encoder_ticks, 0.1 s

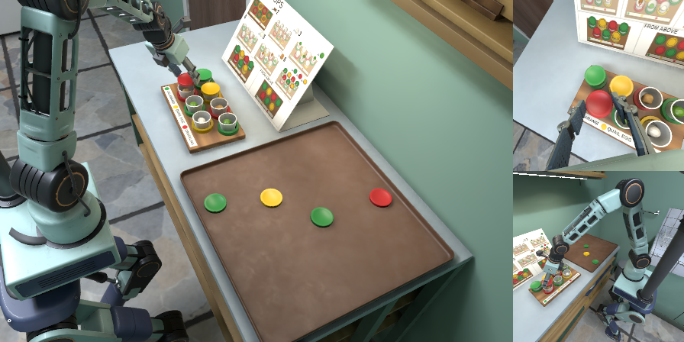R joints -36 20 10 112 -19 23 24, 445 380 113, 36 26 -90, 58 -81 0, 58. Torso joints 290. Base. Camera 135 -652 918, 31 57 -76, 89 -45 4
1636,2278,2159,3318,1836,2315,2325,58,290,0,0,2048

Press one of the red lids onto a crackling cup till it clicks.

1627,2283,2157,3311,1833,2316,2334,48,290,0,0,2048
